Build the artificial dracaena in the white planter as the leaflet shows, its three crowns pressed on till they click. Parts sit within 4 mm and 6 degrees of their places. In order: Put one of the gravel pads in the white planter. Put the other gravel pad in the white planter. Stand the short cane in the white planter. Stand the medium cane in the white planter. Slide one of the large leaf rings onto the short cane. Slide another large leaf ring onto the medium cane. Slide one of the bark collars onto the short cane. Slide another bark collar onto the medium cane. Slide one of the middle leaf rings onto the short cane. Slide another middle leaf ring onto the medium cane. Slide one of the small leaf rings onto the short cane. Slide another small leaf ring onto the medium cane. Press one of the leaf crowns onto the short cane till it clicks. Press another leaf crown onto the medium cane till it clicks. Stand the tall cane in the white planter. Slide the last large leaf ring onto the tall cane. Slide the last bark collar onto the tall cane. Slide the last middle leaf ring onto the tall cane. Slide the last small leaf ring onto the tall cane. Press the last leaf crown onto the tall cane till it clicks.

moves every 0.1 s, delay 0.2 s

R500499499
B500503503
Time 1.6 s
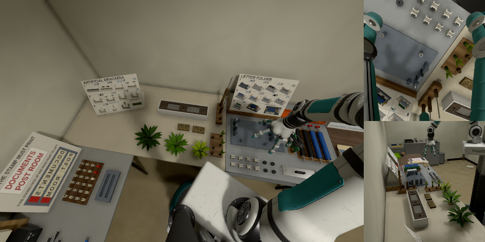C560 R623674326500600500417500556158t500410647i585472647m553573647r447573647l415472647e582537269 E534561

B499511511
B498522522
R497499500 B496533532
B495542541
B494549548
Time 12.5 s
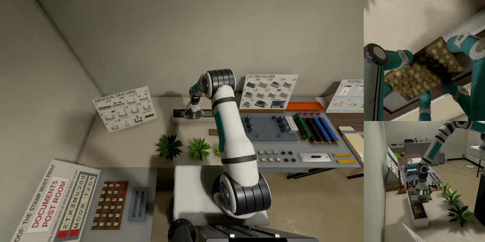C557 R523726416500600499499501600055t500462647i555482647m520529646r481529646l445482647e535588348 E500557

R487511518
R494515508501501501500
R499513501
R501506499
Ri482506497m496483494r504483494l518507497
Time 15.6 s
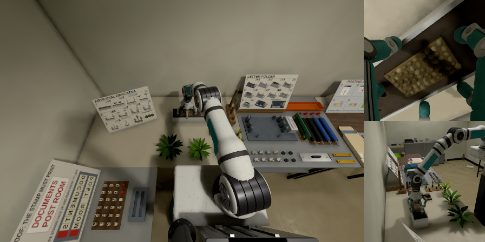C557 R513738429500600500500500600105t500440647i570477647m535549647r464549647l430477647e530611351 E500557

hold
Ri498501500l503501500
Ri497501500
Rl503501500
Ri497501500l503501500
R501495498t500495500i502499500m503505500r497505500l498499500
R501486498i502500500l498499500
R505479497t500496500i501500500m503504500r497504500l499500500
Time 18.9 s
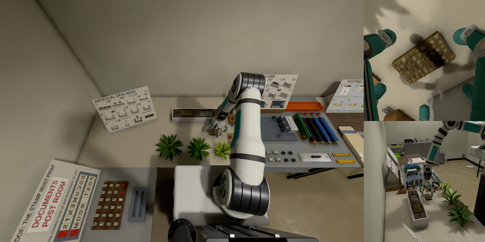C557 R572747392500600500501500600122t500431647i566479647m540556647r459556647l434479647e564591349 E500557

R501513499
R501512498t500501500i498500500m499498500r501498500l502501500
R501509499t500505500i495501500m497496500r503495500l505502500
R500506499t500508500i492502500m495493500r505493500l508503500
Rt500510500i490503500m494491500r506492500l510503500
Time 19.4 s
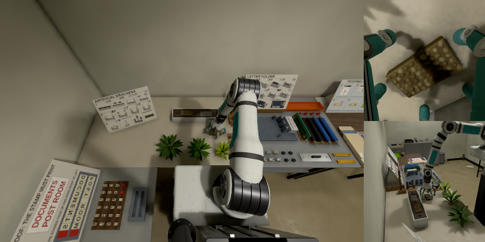C557 R572756392501600500501500600118t500433647i565479647m539554647r461554647l436479647e564600350 E500557

R500500500t500508500i489504500m493491500r507491500l511503500
Rt500505500i491503500m497496500r503496500l504501500
Rt500504500i501500500m497496500r503496500l499500500
Rt500506500m497495500r504495500
Rt500508500m495493500r506492500
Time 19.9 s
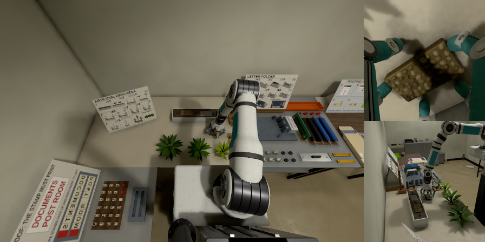C557 R572757392501600500501500600096t500444647i556482647m533545647r467545647l443482647e564601351 E500557

Rt500510500m494491500r506491500
Rt500511500m493491500r507491500
Rt500511500m493490500r507491500
Rt500511500m493491500r503495500
Rt500506500m496495500r503495500
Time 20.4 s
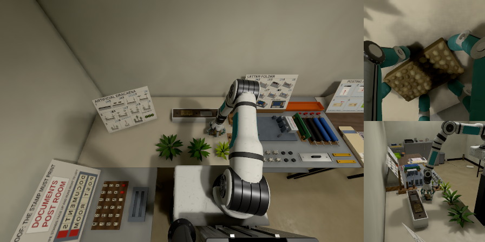C557 R572757392501600500501500600068t500458647i558481647m525534647r476534647l442482647e564601351 E500557

Rt500503499i497501500m498497499r503496499l503501500
Rt500508497i489503499m494491496r507490496l511503499
Rt500513495i482506498m490485493r511485493l518505498
Rt500515494i481506497m489483492r511483492l520506497
Rl519506497
Rm491484493r509485493
hold
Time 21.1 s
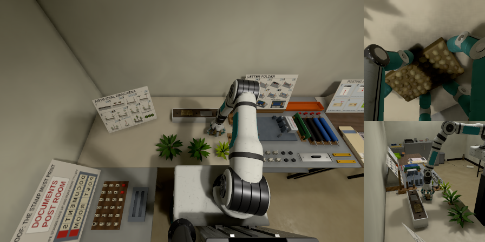C557 R572757392501600500501500600056t500463647i555482647m520530646r480530646l445483647e564601351 E500557

hold
R500487499m492484493r508484494
R500475500
R497468506
R494466514
R489465526m493483493r507484493l518505497
R484467535500499500500
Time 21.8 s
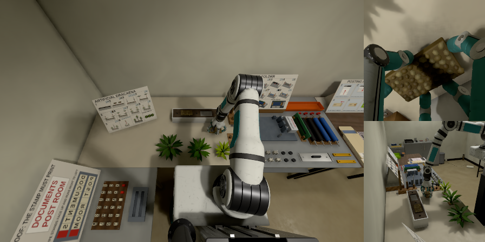C557 R571747394501600501501499600056t500463647i555482647m520530646r480529646l445483647e563594349 E500557

R481470540
R480473542
R480477543m493483493r506484493
R481482542500499500500
R484490536
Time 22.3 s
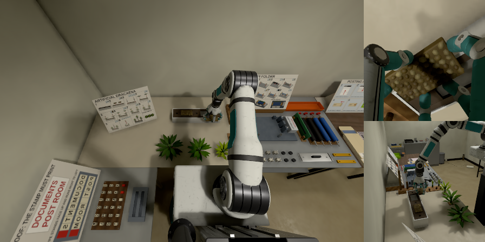C557 R562731414501600500500500600056t500463647i555482647m520529646r480529646l445483647e557589349 E500557

R487500527
R493510515m494483493r505484494
R498515506
R500510501
hold
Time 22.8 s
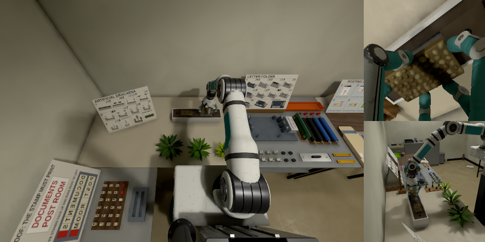C557 R555731428501600500500500600056t500463647i555482647m520529646r480529646l445482646e552600351 E500557

hold
R501499498m495483493
hold
hold
R502503499
R502507499500499501500m496483494r504484494
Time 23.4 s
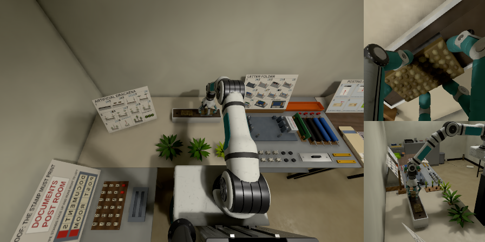C557 R555733429501600500500500600056t500462647i555482647m520529646r480529646l445482646e552602352 E500557

R502510499
R501510499
R500508499
R500505499t500511496i486505498m495488496r504489496l514504498
Rt500504499i495502500m499496499r501496499l505501500
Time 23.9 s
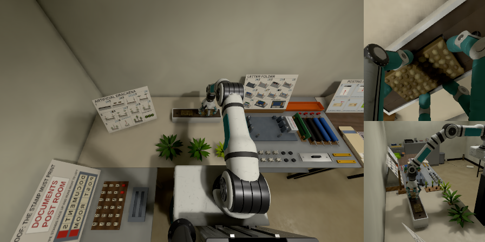C557 R555737429500600500499500600056t500462647i555482647m521529646r480529646l445482646e552606352 E500557

R501500499t500499500i501500500m501500500r499500500l499500500
Rm501500500
Rm501500500r499500500
Rt500499500i501500500m501500500r499501500l499500500
Rt500498500i502499500m502502500r498502500l497499500
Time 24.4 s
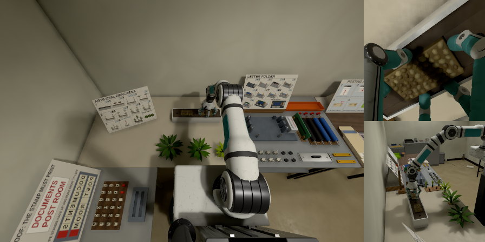C557 R555739429500600500499500600060t500460647i557481647m521530647r479530646l443482647e552608353 E500557

Rt500493500i505498500m505506500r495507500l495498500
Rt500491499m507509500r493509500l497499500
Rt500494499i502500500l499500500
Rt500495500m504505500r496505500
R501498498t500492500i503499500m505507500r495507500l497499500
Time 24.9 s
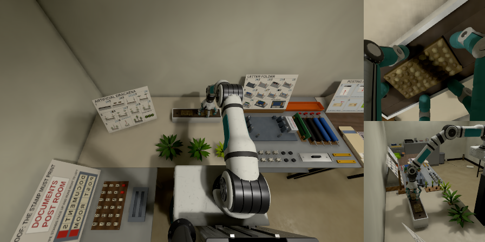C557 R555739429500600500499500600076t500454646i561480647m527537647r474537646l439480647e552608353 E500557

R501497499t500490500m505507500r495507500
Rt500489500i506498500m507510500r493510500l494498500
R500499499t500492500i508497500m507510500r494508500l492497500
Rt500492500i510497500m506508500r495507500l490496500
Ri506498500m503504500l494498500
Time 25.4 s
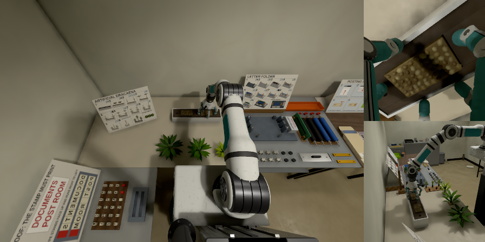C557 R555738429500600500499500600099t500442646i566479647m534546647r466546646l435479647e552607353 E500557

Rm501502500
Ri499500500l501500500
Ri498501500l502501500
hold
Ri497501500l503501500
Rl503501500
Ri497501500l503501500
Ri497501500l503501500
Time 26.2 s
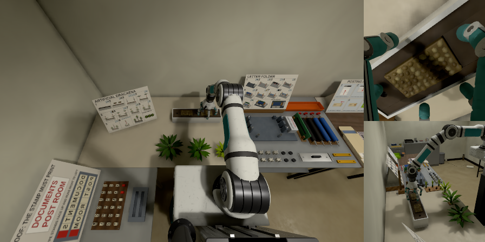C557 R555738429500600500499500600112t500436646i571477647m538552647r463551646l430477647e552607353 E500557

Ri497501500l503501500
Ri497501500l503501500
Ri497501500l503501500
R501497499t500499500i499500500m499499500r501498500l501500500
R501486499t500503500i497501500m497496500r503495500l504501500
R502474498501500500500t500507500i494502500m495493500r505492500l507502500
R509463494504500500500t500510500i491503500m494491500r507491500l509503500
R519458489507500500500t500508500i489503500m493491500r507491500l510503500
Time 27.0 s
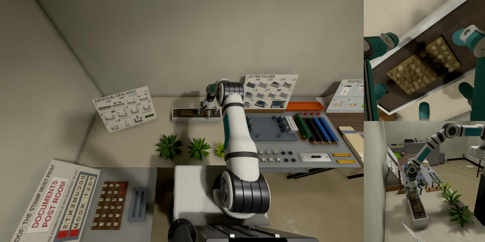C557 R555735429500600500499500600107t500437646i564479647m536550647r464548646l437479647e552605352 E500557

R529459485509501501500t500506500i489504500m493491500r507491500l511503500
R537466481509501501500t500507500i489504500m493490500r507491500l511504500
R543473478509500500500t500509500i489504500m493490500r507491500l511504500
R545478477510500500500t500510500i489503500m493490500r507491500l511504500
R546483476511500500500t500511500i489503500m493491500r507491500l511504500
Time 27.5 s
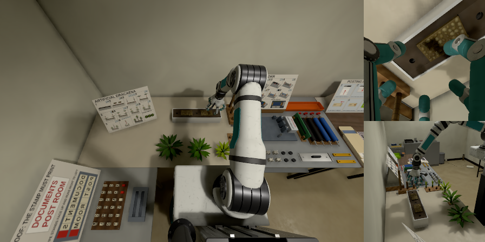C557 R569715422500599515499485599076t500450646i549484647m526536647r475535646l452484647e559581345 E500557

R547487477511500500500t500511500i489503500m497496500r503495500l511504500
R542491480509500500500t500511500i489504500m497496500r502496500l511503500
R535495483507500500500t500502500i496501499m497496499r502497499l504501499
R532498486507500500500t500500501i499501500m499499500r501500500l501500500
R531502487506500499500t500502500i498501500m499498500r501499500l502501500
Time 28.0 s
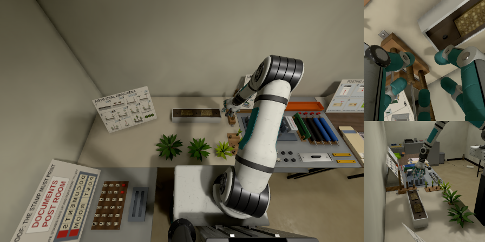C557 R592708412499594533500467594048t500467646i533489647m519526647r481525646l468490647e572567335 E500557

R530505488506500499500t500505500i496501500l504501500
R529508490506499500500t500505500i495501500
R526515495506499500500t500510496i486504494m491488494r508489494l513504494
R520524501506500500500t500501500i499500500m499500500r500500501l501500500
R512528505505500500500i502500501m502502501r499502501
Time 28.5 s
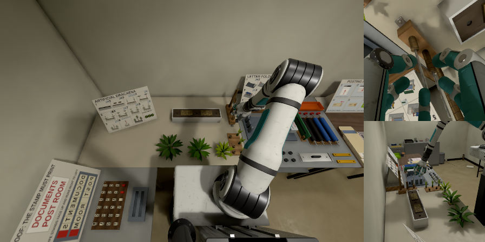C557 R608711407499590543499457590042t500471647i528490646m517523646r483524646l472491646e582568331 E500557

R505524507
R500514505
hold
Rm500501500
R500499499
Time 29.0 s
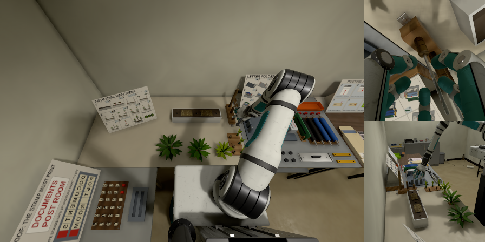C557 R612723409499588548499452588041t500471647i528491646m517523646r483523646l473491646e588579335 E500557

hold
R500505503501501500500
R499512507501501499500
R498522511
R499529513
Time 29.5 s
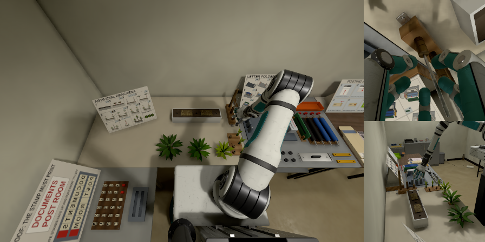C557 R613724411500587549500451587042t500471647i528491646m517523646r483524646l473491646e588580335 E500557

R500530512
R500527509
R500522506
R500518503
R500510501
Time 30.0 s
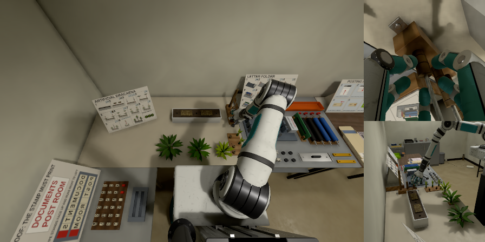C557 R612739416500588548500452588042t500471647i528491646m517523646r483524646l473491646e589594341 E500557

hold
hold
Rt500501500i499500500
Rt500505500i496501500m498497500r502497500l504501500
Rt500508500i493502500m496494500r504494500l507503500
Rt500510500i490503500m494491500r505492500l510503500
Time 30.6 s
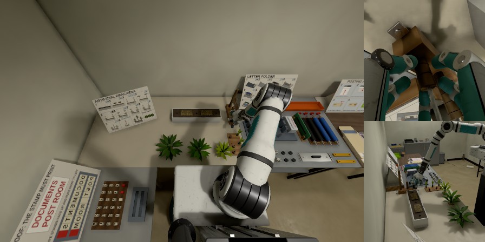C557 R612743417500587549500451587042t500471647i528491646m517523646r483524646l473491646e589600342 E500557

Rt500511500i489503500m493490500r506491500l511504500
Rt500505500i495502500m496494500r506492500l505502500
Rt500500499i495502500m500500499r500500499l505502500
Rt500505498i496501498m496495497r503496497l503501498
Rt500510495i489504494m491489493r507491494l510503494
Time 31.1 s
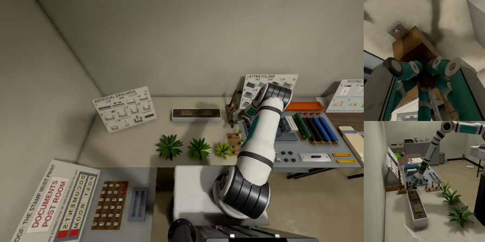C557 R612743417500587549500451587022t500482648i517494647m512516648r488516648l483495647e589600342 E500557

Rt500514493i484505489m488483489r511485490l516505490
Rt500515492i482506489m487482488r512484489l517505489
hold
Ri483505490r512485489l516505490
hold
hold
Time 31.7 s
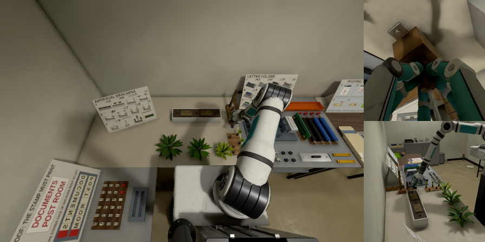C557 R612743417500588548500452588020t500484647i515495646m511515647r489515646l485495646e589600342 E500557

hold
hold
R499499500
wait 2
R499487500r513485489
R499475500
R499468499
R497465500
R488461501
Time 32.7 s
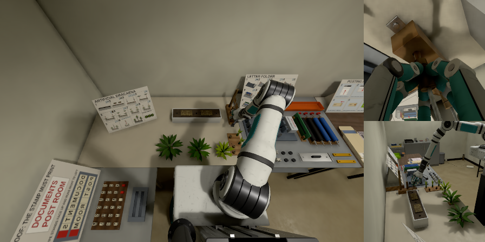C557 R612737417500588548500452588020t500484647i515495646m511515647r489515646l485495646e588595341 E500557

R477458501
R467460501
R460465501
R455471502
R452474503
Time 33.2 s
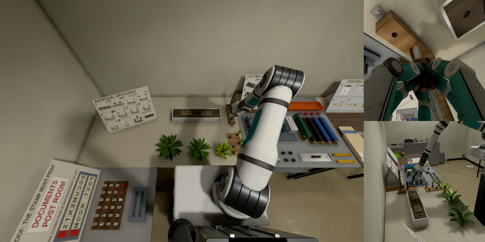C557 R601717418501587549500451587020t500484646i515495646m511515647r489515646l485495646e581577338 E500557

R451477502
R450480502t500513493r514486489l515505491
R449483502
R448486503
R448489502
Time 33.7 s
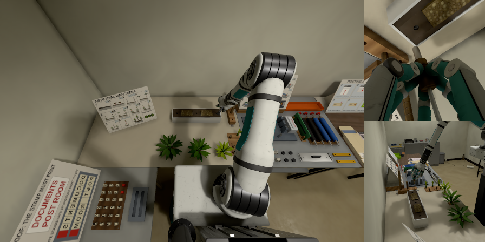C557 R575704420501587549500451587020t500484646i515495646m511515647r489515646l485495646e565565335 E500557

R448491503
R448494503500500501500
R447496503
R447498502
R447501502
